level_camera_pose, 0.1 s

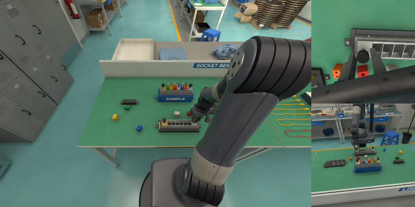R 247 624 367, 0 100 0, -95 0 -32, 31. Base. Head 0 52. Camera 713, 0 78 62, 100 0 0
R562656342500600500405500468031 B500500500 E500500

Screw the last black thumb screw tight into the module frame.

R562656342500600500407500464038
